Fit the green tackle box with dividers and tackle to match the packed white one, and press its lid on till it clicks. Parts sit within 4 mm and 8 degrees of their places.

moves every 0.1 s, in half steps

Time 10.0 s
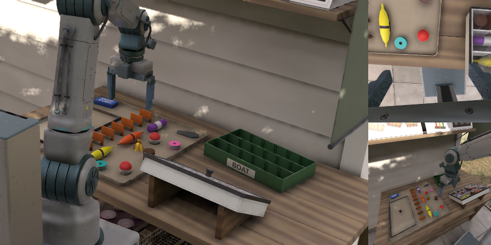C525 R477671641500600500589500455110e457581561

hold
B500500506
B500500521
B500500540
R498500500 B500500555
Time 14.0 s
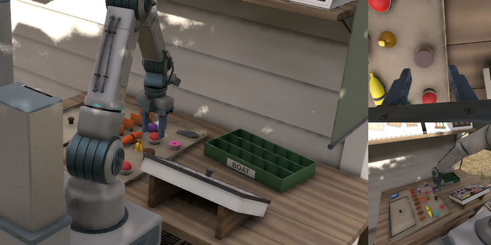C525 R493709669500600499580500441052e477589606

R484554510
R493528504
hold
R500500500
hold
hold
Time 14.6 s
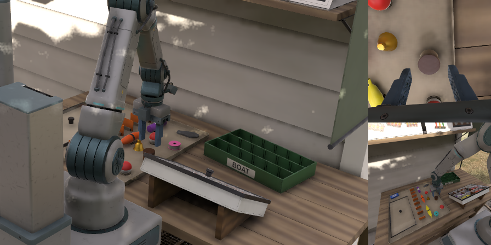C525 R491714670500600500580500440052e478592611

R500522500
R498544500
R498552500
R500538500
R500520498
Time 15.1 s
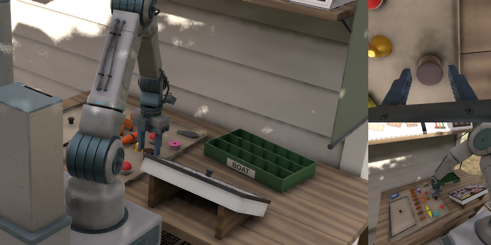C525 R491723670500600500580500441052e479595616

hold
hold
hold
R502500500500500500476
hold
hold
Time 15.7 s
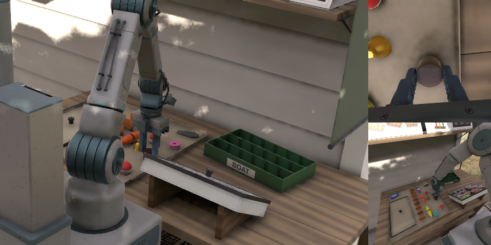C525 R491724670500600500580500441036e479596617

hold
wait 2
R500474500
R502444500
R512416497
R529410493
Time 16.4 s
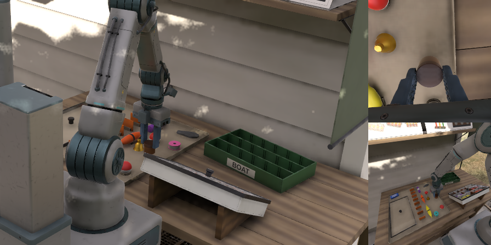C525 R492714669500600500580500441036e478592611

R560428485500502500500
R591456476500504500500
R616482470500506502500
R628496467500506500500
R631502464500506500500
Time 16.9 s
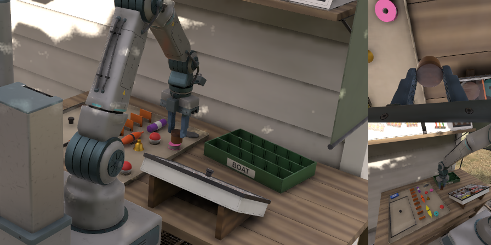C525 R515704664500600500578501438036e484589603

R631502464
R631502464500504500500
R631504464500506498500
R631504464500506498500
R632504466500506498500
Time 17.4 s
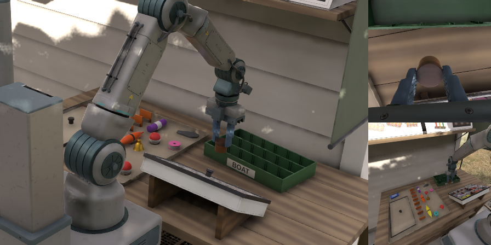C525 R548704655500600500576500434036e499595604

R632508466500506500500
R629514465
R623520466500504500500
R614522468500504498500
R589520476500504498500
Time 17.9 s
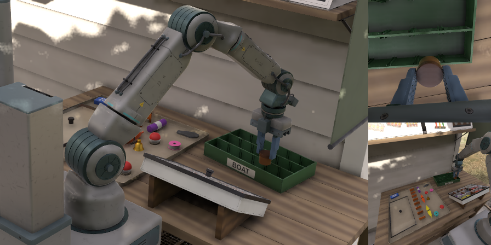C525 R580708647499600500573500431036e517606605

R560514485
R529508493
hold
hold
hold
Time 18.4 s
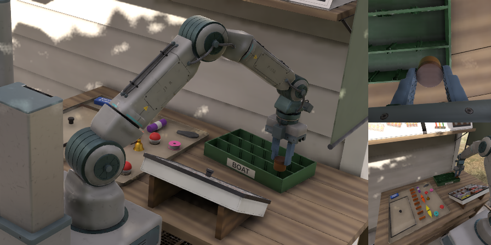C525 R589710644500600500572500431036e522610605

hold
R498518499
R498538499
R498554499
R498552500502502500500
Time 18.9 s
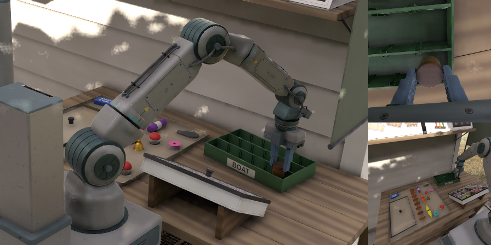C525 R588716644500600500572500431036e524613606

R498542499
R500526500
R500512500
hold
hold
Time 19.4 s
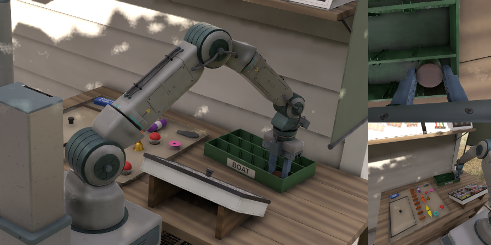C525 R588723644500600500571500430036e526615607

R500500500
hold
R500500500500500500510
R500500500500500500506
hold
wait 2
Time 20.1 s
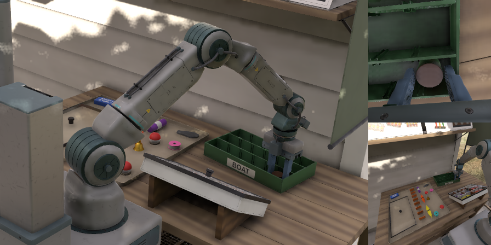C525 R588723644500600500572500430042e526615607

hold
R494470501
R484442504
R454428513
R419440522498502500500
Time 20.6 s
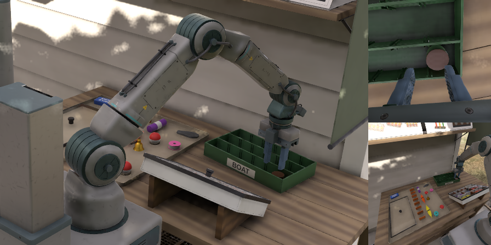C525 R582712646500600501571500430042e521609605

R387464534498504500500
R369486538500504500508
R363498537500504500500
R361498536500504502500
R358498532500504502500
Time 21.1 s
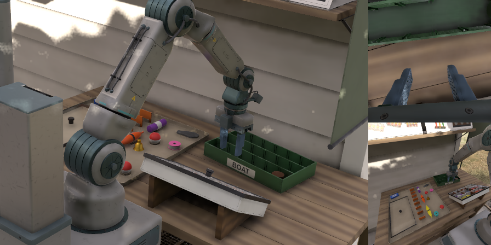C525 R548709655500600501569500427050e502597606

R356500527500504500500
R356502518498504500500
R355502512499504502500
R354502502500504502500
R355500494500504500500
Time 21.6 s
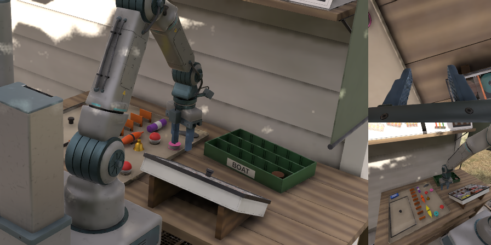C525 R512710658500600500566500425050e484590604

R355500488500504500500
R357504485
R356510483500504502500
R357514485
R361520488500504500500
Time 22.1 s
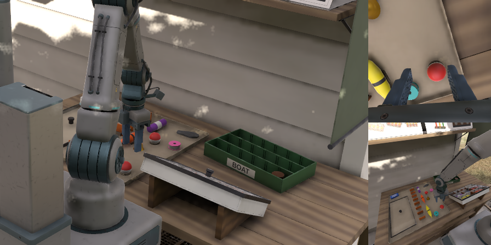C525 R475712654500600501564500423050e469585599

R370526490498504500500
R397524492
R431518494500502502500
R468508495
R489504498
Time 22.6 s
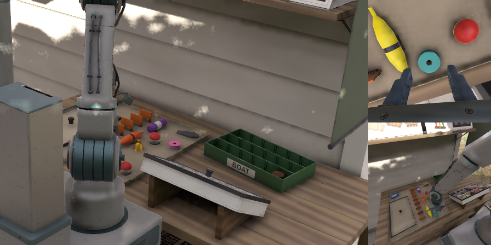C525 R456716652500600500562500422050e461586601

hold
hold
hold
R500526500
R500550500
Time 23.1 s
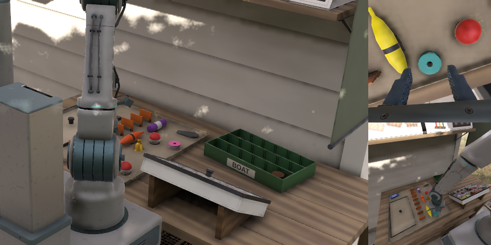C525 R456720652500600500562500422050e461587603

R500558500
R500544500
R500524498
R500510500
hold
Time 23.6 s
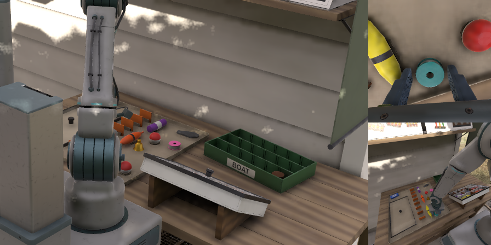C525 R456728652500600500562500422050e461591612

hold
R502498500500500500483
hold
hold
hold
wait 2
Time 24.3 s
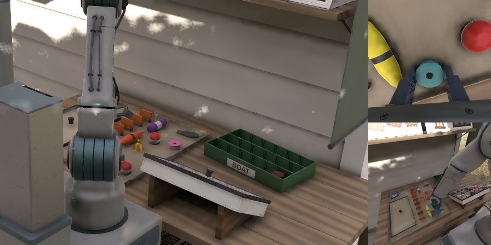C525 R456727652500600500562500422038e461591612

R500472500
R502440500
R515412501
R535408500
R570428501498498500500
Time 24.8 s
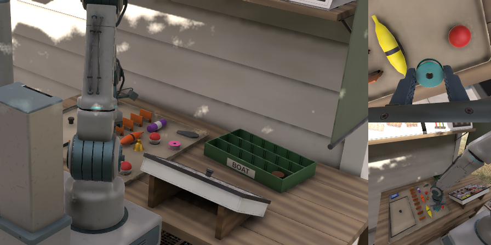C525 R461710652500600501562501422038e463585598

R605460501498496500500
R630486501
R640498501500496500500
R644502500
R644502500500496498500
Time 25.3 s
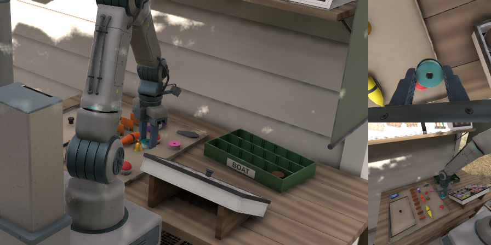C525 R494707653499600500565501424038e472584596

R644502500500496498500
R644502500500494498500
R644502500
R644502500502496500500
R642502501502496500500
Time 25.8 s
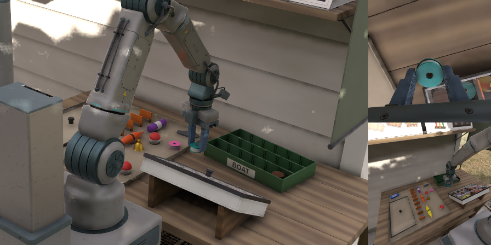C525 R530708653499600500568501427038e487590602

R644504500500496500500
R643508503500496498500
R642512501500496498500
R638520500501496498500
R628524500502496500500
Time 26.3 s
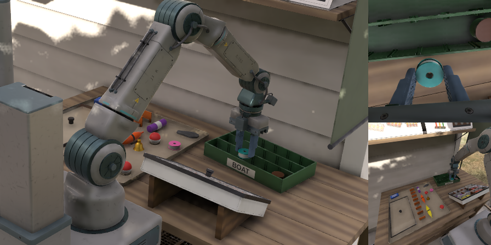C525 R566711654500600500571500429038e507601608

R599522501502496500500
R568516500
R533508500500498498500
R511502502
hold
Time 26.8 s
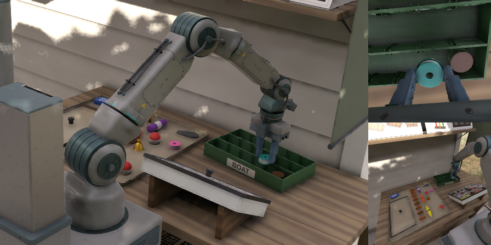C525 R578714654500600500572500431038e517610610

hold
hold
R500520502
R499540502
R498556500
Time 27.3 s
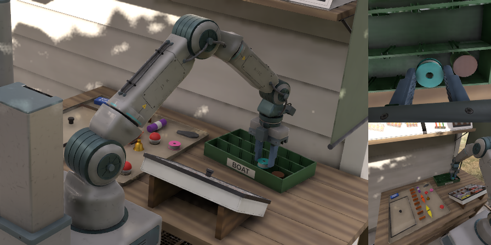C525 R578719654500600500572500430038e518611611

R498552500
R500542498
R500528500
R500514500
hold
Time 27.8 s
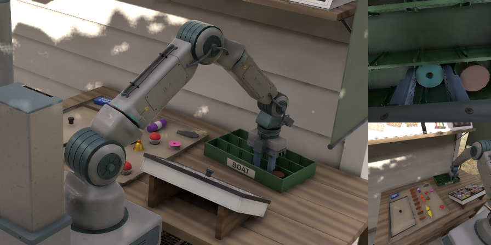C525 R578727654500600500572500430038e521616614

R500500500
hold
hold
R500500500500500500510
R500500500500500500504
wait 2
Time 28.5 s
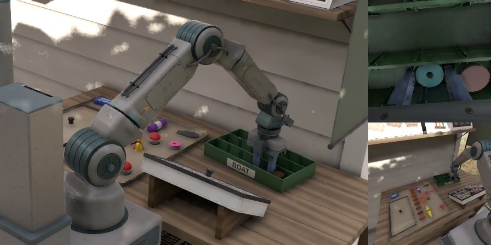C525 R578727654500600500572500430042e521616614

R503500497
R506500492
R512498489
R511498487
R510498489
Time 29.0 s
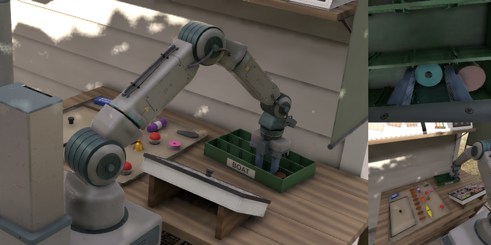C525 R580727652500600500572500430042e522616613

hold
hold
hold
R498470500
R494440501
